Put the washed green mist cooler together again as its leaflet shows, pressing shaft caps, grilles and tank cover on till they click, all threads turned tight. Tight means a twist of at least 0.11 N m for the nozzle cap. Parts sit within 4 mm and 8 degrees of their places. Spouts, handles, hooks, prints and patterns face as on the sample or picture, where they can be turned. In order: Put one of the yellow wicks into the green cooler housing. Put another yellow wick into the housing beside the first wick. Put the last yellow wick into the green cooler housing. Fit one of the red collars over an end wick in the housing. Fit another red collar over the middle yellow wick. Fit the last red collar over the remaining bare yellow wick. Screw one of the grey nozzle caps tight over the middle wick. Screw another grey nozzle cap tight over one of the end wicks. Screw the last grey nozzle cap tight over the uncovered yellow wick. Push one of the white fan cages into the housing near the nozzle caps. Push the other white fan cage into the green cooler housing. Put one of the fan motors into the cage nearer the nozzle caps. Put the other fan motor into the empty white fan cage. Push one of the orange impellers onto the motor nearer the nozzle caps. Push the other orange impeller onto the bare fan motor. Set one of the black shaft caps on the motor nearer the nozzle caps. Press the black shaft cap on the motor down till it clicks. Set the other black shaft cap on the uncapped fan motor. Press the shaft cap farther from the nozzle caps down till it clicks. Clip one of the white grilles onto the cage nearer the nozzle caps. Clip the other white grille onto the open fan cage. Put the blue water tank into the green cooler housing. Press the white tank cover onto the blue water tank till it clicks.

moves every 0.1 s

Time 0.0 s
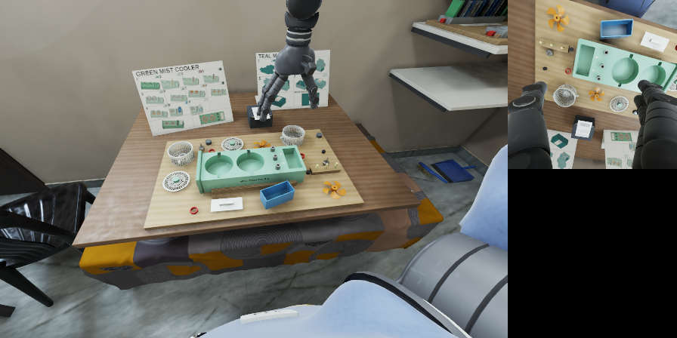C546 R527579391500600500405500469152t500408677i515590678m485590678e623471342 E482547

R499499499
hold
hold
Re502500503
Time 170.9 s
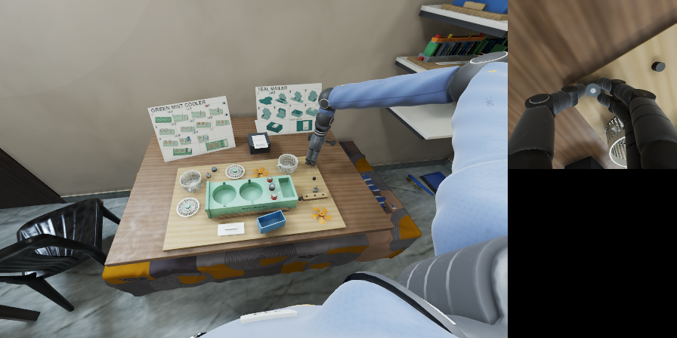C547 R578687443500600500454500411019t500478676i515519678m485520678e634548365 E482547

R500497499t500510497i500497498m500494498
R500493499i500495498
R499487498m500494498
R495477494500498499500t500506498
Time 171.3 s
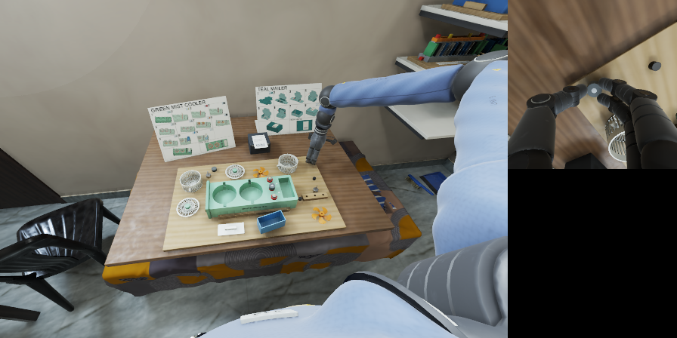C547 R578684443500600500454500411017t500480676i515519677m485520678e635547364 E482547

R491470489500495499500
R484468482500490500500t500507497i500494498m500493498
R479471475499486500500t500508497i500493498
R476477472499483500500t500510497i500492498m500492498e501489498
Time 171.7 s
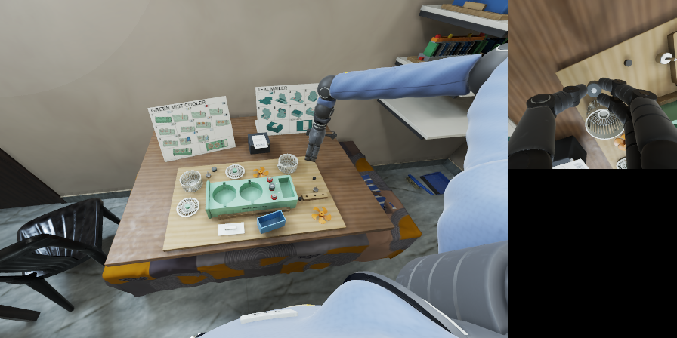C547 R571671435500600500470500405016t500480676i515519677m485519678e638541361 E482547

R475483470499482500500t500510496m500492497e501490498
R474487469500482500500e498492500
R473488469500482500500m500492497
R474490468499482500500
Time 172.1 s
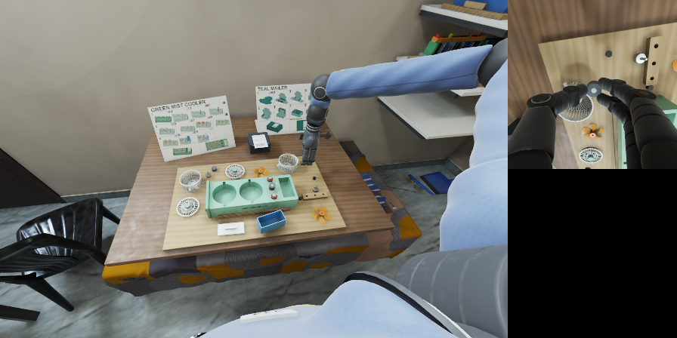C547 R560666422500600501497501400016t500480676i515518678m485519677e639536360 E482547

R474492468499483500500
R473494468499483500500
R473494468499482500500e493496505
R472494468499482500500e492496506
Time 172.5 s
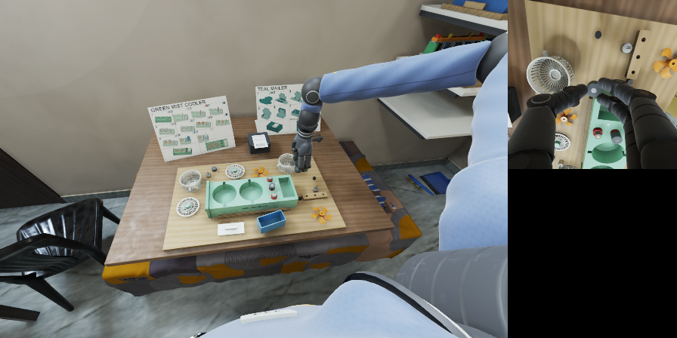C547 R549664408501600501524501403016t500480676i515518678m485519677e637534362 E482547

R472495468499482500500e490496507
R473496467499482500500e490497507
R473496467500482501500t500504499i500496499m500496499e491497506
R473496468500482501500t500494504i500502502m500503503e487498508
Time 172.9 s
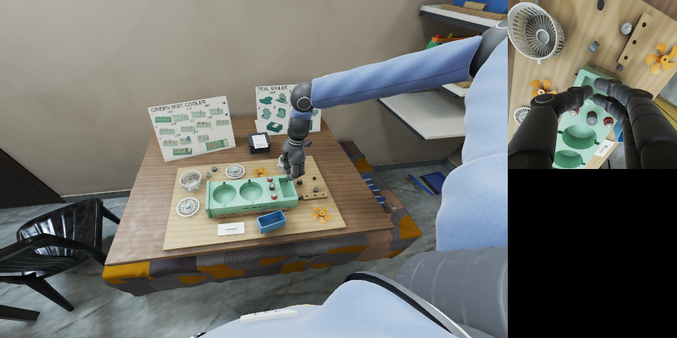C547 R537663394500600501549501413000t500490672i515511675m485511675e632532365 E482547

R473496467499482500500t500496504i500500502m500502503e484497510
R473496468499483500500t500498503i500500502m500500502e484497510
R481497478499489500500t500502501i500497501m500497501
R493498491500496500500t500503501i500496501m500496501
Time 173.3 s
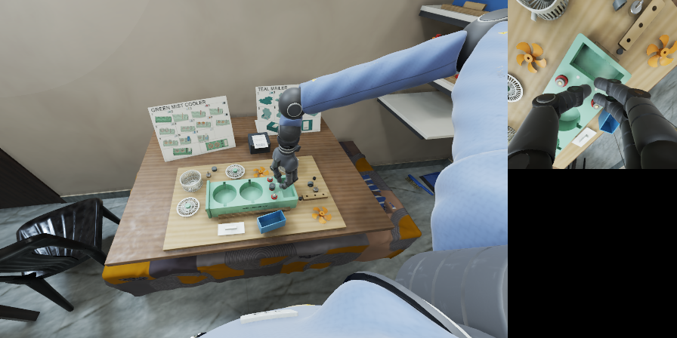C547 R529662384501600500566500425002t500487676i515511678m485512678e625530370 E482547

Rt500504500i500495500m500496500
Rt500504500m500495500
Rt500504498i500496498m500496498
Rt500508496i500493497m500493497
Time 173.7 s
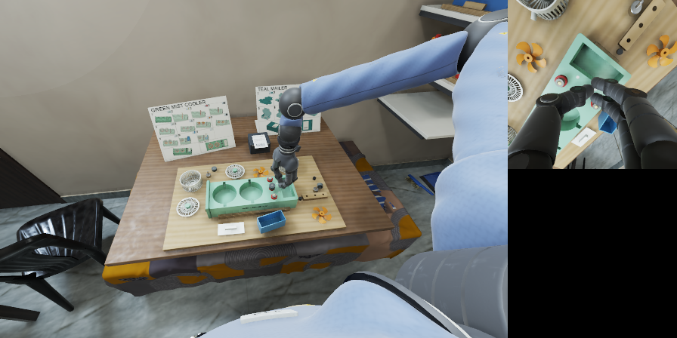C547 R529662384500600500566500424000t500491676i515507678m485507678e625530369 E482547

Rt500511495i500491496m500491496
Rt500506497i500494498m500495498
Rt500500501i500500501m500500501
hold
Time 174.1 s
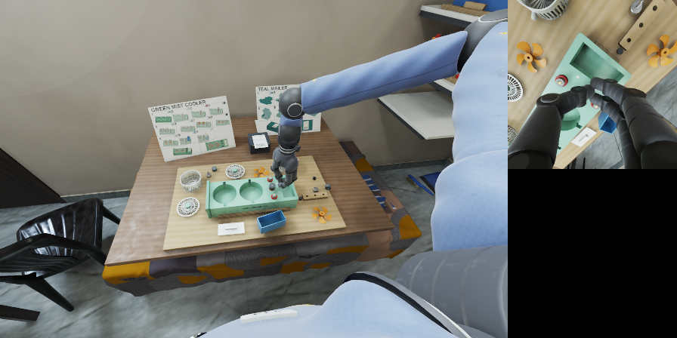C547 R529662384500600500566500424000t500492676i515506678m485506678e625530369 E482547

Ri500499500
hold
Ri500499500
hold
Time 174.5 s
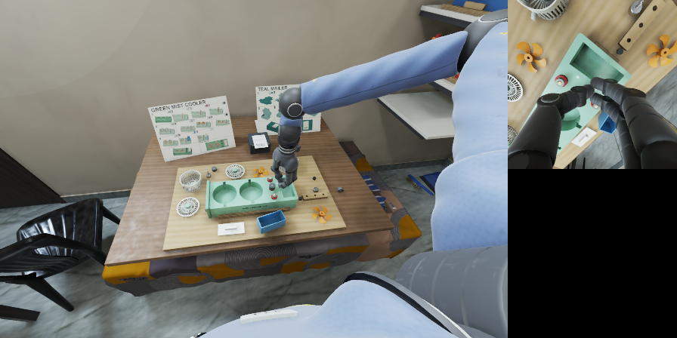C547 R529662384500600500565500424000t500492676i515506678m485506678e625530369 E482547

hold
hold
hold
hold
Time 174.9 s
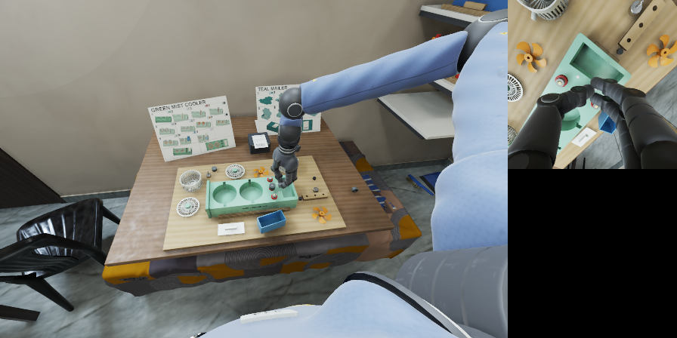C547 R529662384500600500566500424000t500492676i515506678m485506678e625530369 E482547

hold
hold
hold
hold
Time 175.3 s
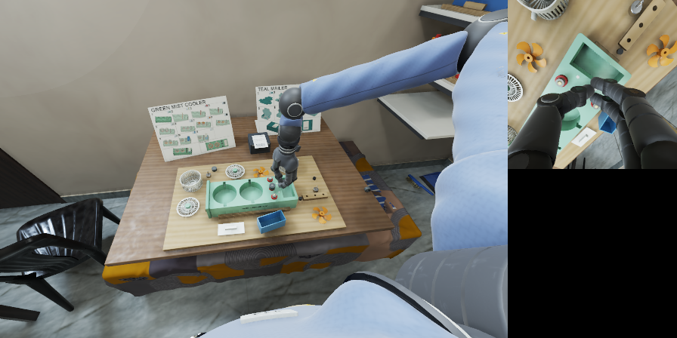C547 R529662384500600500566500424000t500492676i515506678m485506678e625530369 E482547

hold
hold
hold
hold
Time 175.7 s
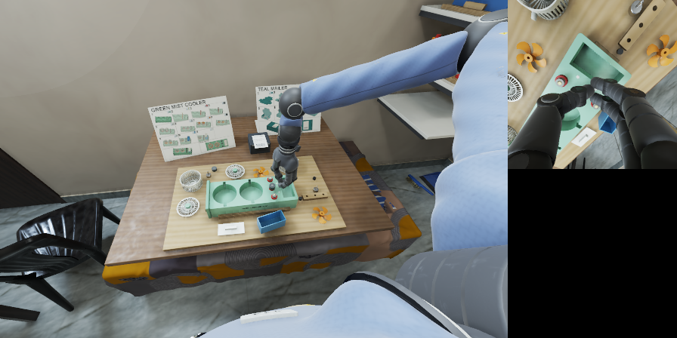C547 R529662384500600500566500424000t500492676i515506678m485506678e625530369 E482547

hold
hold
hold
hold
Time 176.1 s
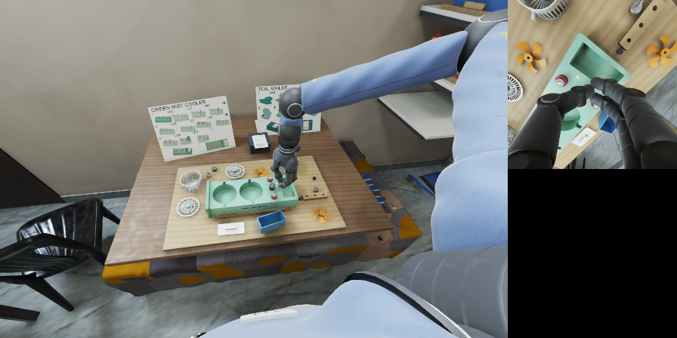C547 R529662384500600500566500424000t500492676i515506678m485506678e625530369 E482547

hold
hold
hold
hold
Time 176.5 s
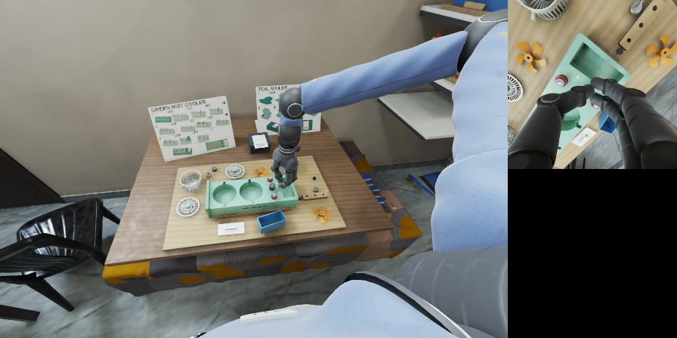C547 R529662384500600500566500424000t500492676i515506678m485506678e625530369 E482547

hold
hold
hold
hold
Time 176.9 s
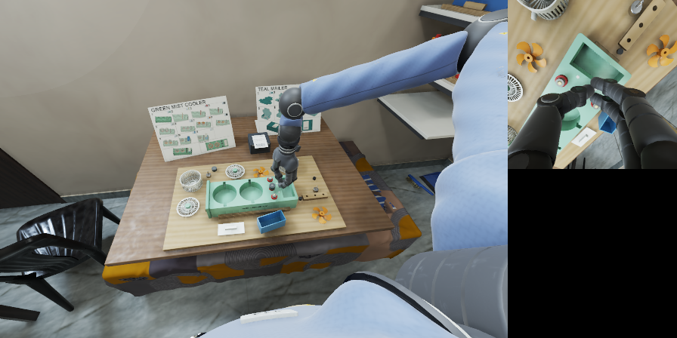C547 R529662384500600500566500424000t500492676i515506678m485506678e625530369 E482547

hold
hold
hold
hold
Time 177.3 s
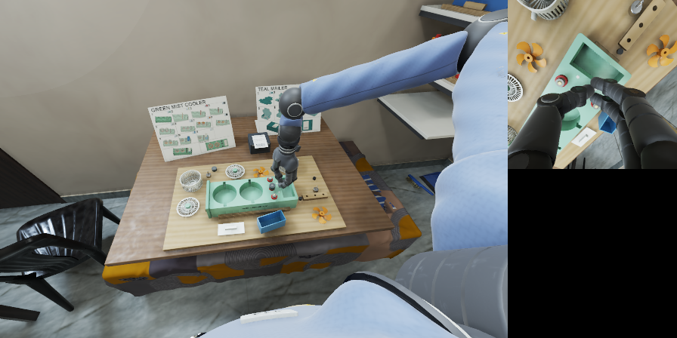C547 R529662384500600500566500424000t500492676i515506678m485506678e625530369 E482547

hold
hold
hold
hold
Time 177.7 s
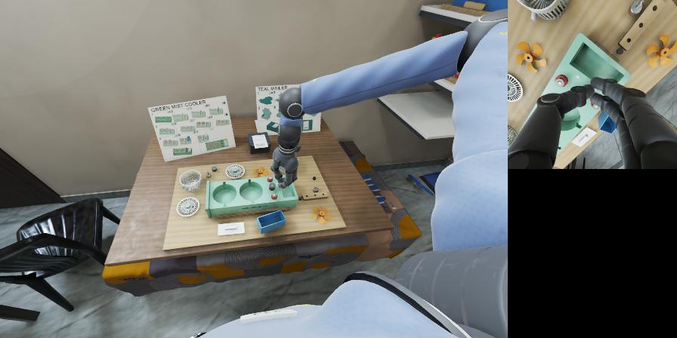C547 R529662384500600500566500424000t500492676i515506678m485506678e625530369 E482547

hold
hold
hold
hold
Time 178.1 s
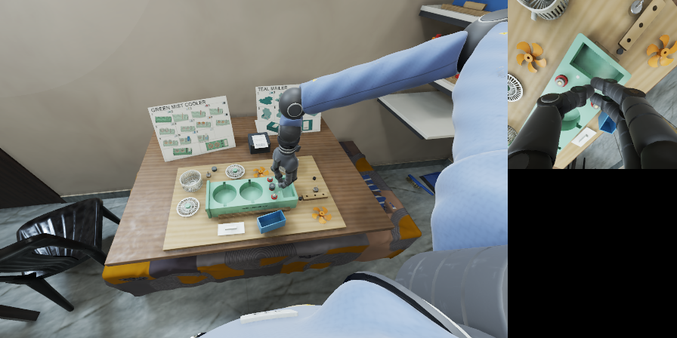C547 R529662384500600500566500424000t500492676i515506678m485506678e625530369 E482547

hold
hold
hold
hold
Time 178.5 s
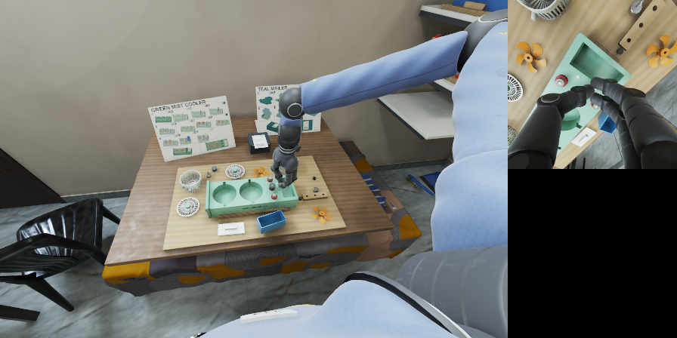C547 R529662384500600500566500424000t500492676i515506678m485506678e625530369 E482547

hold
hold
hold
hold
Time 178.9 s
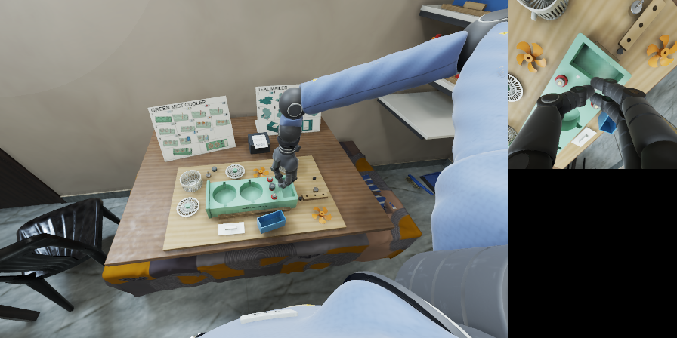C547 R529662384500600500566500424000t500492676i515506678m485506678e625530369 E482547

hold
hold
hold
hold
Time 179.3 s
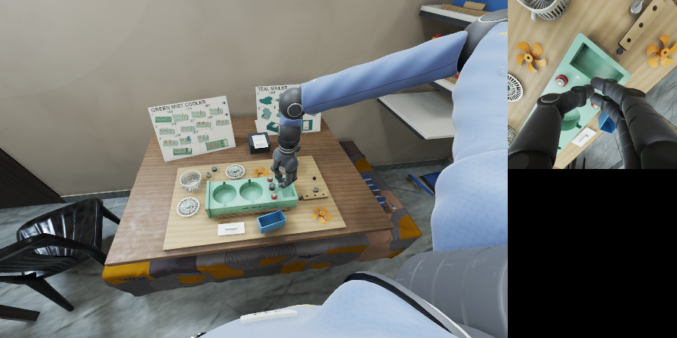C547 R529662384500600500566500424000t500492676i515506678m485506678e625530369 E482547

hold
hold
hold
hold
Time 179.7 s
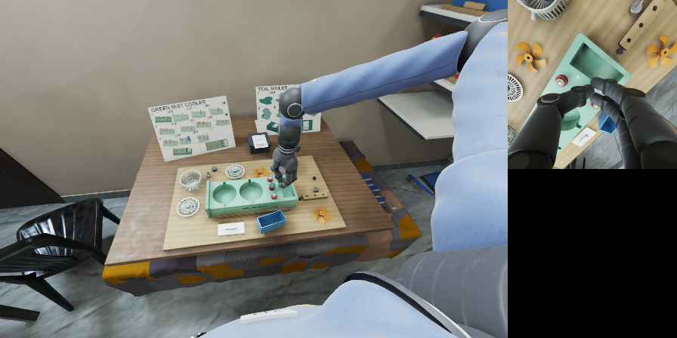C547 R529662384500600500566500424000t500492676i515506678m485506678e625530369 E482547

hold
hold
hold
hold
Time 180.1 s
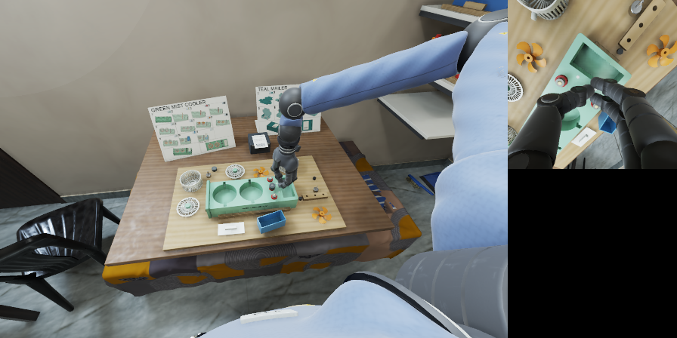C547 R529662384500600500566500424000t500492676i515506678m485506678e625530369 E482547

hold
hold
hold
hold
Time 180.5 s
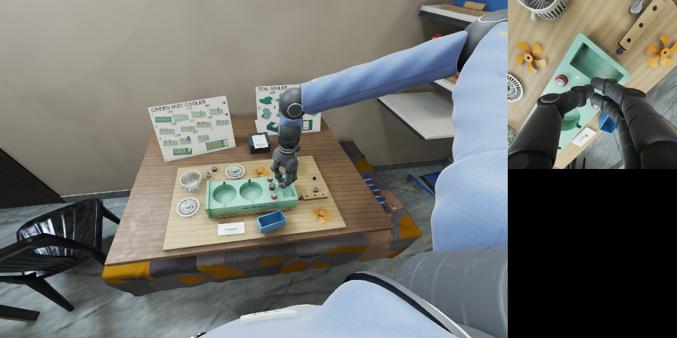C547 R529662384500600500566500424000t500492676i515506678m485506678e625530369 E482547

hold
hold
hold
hold
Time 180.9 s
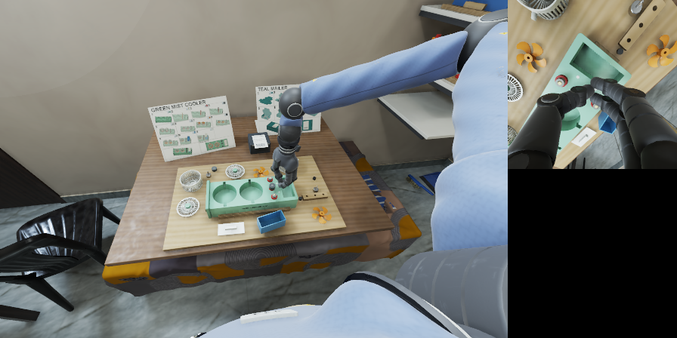C547 R529662384500600500566500424000t500492676i515506678m485506678e625530369 E482547

hold
hold
hold
hold
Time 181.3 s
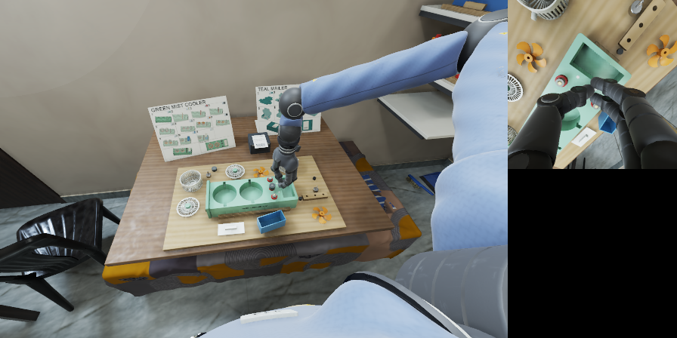C547 R529662384500600500566500424000t500492676i515506678m485506678e625530369 E482547

hold
hold
hold
hold
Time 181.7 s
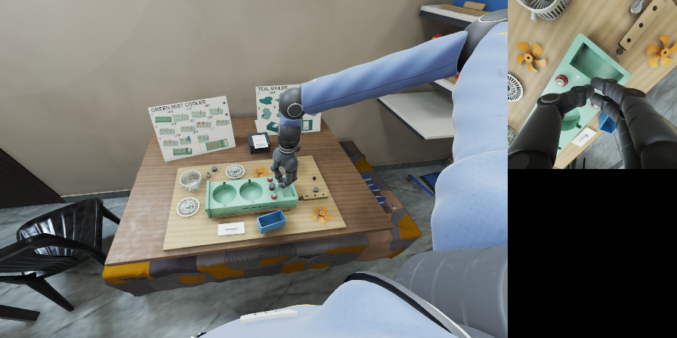C547 R529662384500600500566500424000t500492676i515506678m485506678e625530369 E482547

hold
hold
hold
hold
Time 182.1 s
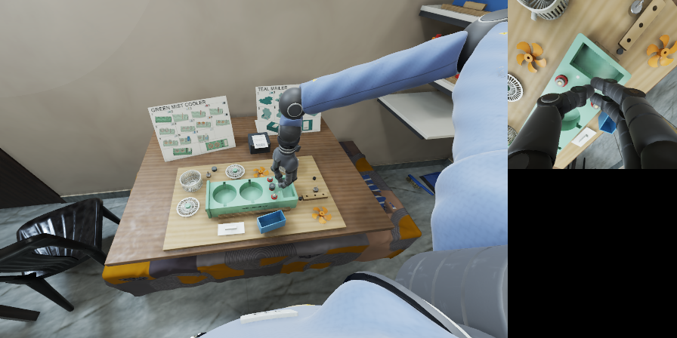C547 R529662384500600500566500424000t500492676i515506678m485506678e625530369 E482547

hold
hold
hold
hold
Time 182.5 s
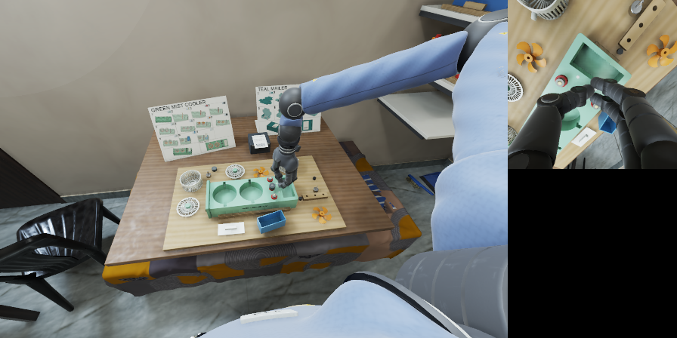C547 R529662384500600500566500424000t500492676i515506678m485506678e625530369 E482547

hold
hold
hold
E488500
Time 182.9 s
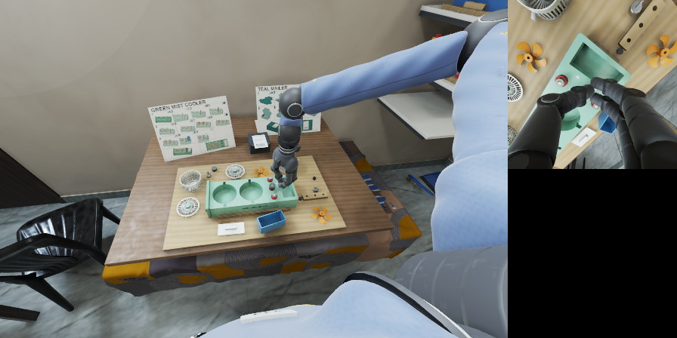C547 R528662384500600500566500425000t500492676i515506678m485506678e625530370 E482547

E463501
E430502
E398502
E373502
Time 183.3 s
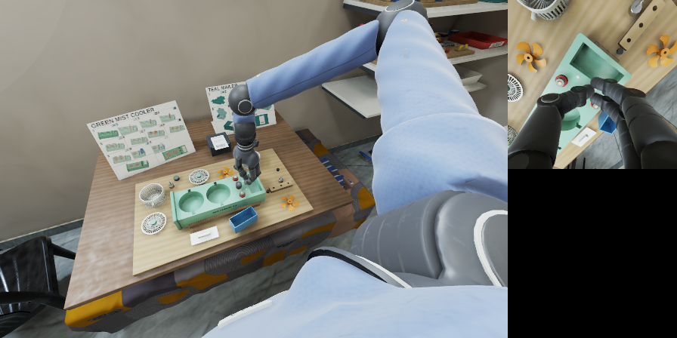C547 R481661386500600500585500448000t500492676i515506678m485506678e577530401 E465547

E359503
E359503
E371503
E394502
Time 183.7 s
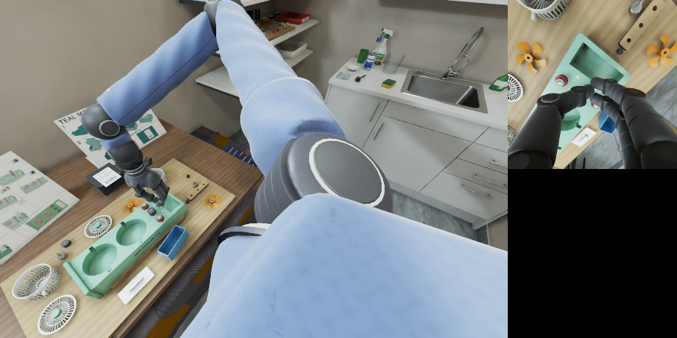C548 R398661349500600500600500504000t500492676i515506678m485506678e469530416 E431548

E428501
hold
hold
hold
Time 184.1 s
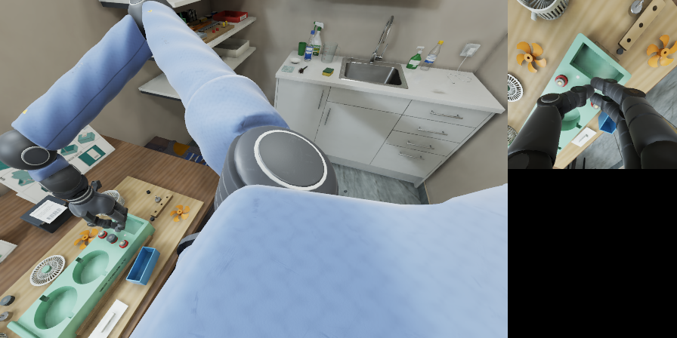C548 R377661328500600500597500523000t500492676i515506678m485506678e435530407 E420548

hold
hold
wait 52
B500500494
B500500482
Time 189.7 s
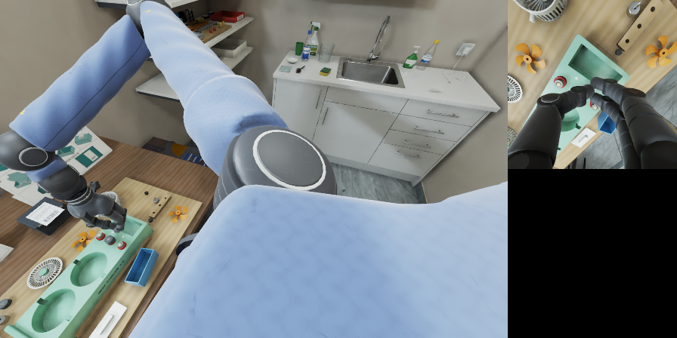C548 R377661328500600501597500523000t500492676i515506678m485506678e434530406 E420548

B500500467
B500500454
B500500444
B500500436
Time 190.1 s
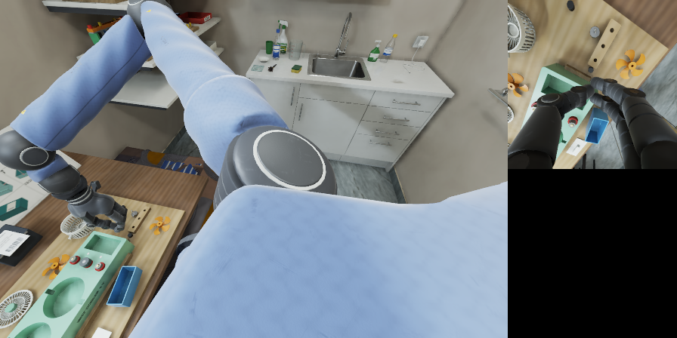C548 R377661328500600500597500523000t500492676i515506678m485506678e435530407 E420548

B500500429
B500500426
B500500426
B500500428
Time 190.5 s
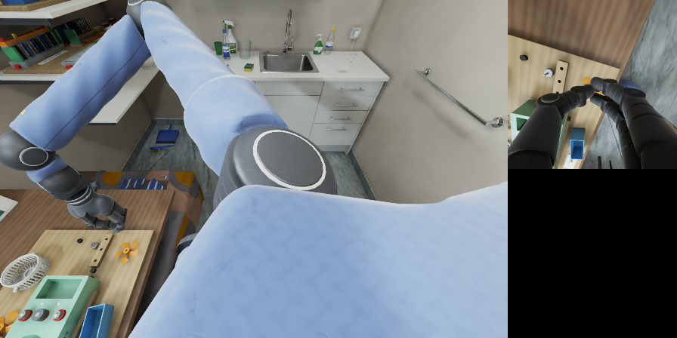C548 R377661328500600500597500523000t500492676i515506678m485506678e430530404 E420548

B500500434
B500500443
B500500453
B500500467
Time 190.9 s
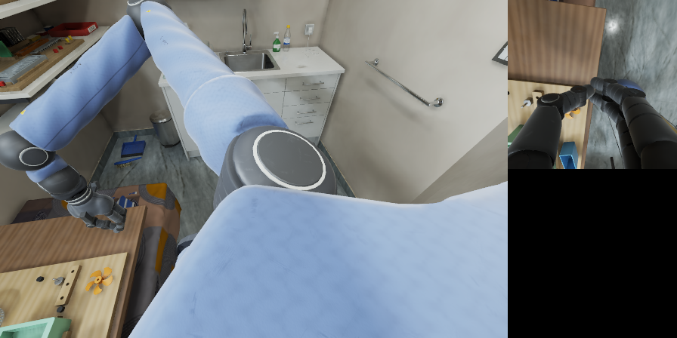C548 R377661328500600500597500523000t500492676i515506678m485506678e435530406 E420548

B500500480
hold
hold
hold
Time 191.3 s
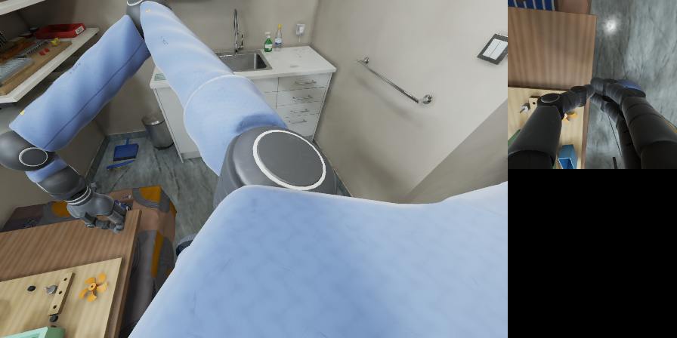C548 R377661328500600500597500523000t500492676i515506678m485506678e435530407 E420548

hold
hold
hold
R497499502t500498500i500502500m500502500
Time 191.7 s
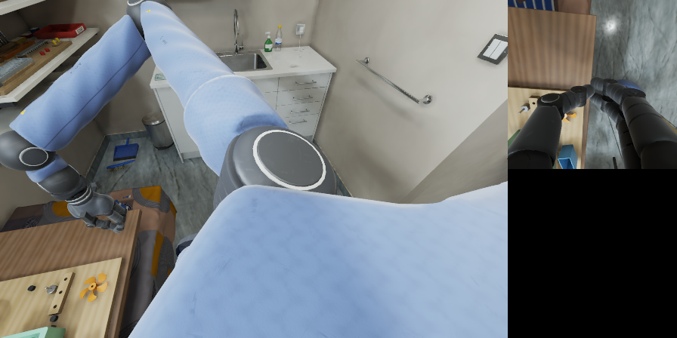C548 R377661328500600500597500523000t500492676i515506678m485506678e435530407 E420548

R492499507t500488501i500512500m500512501
R485499514t500479501i500521500m500521500
R478500521502500500500t500479500i500522500m500521500
R470500529504500501500
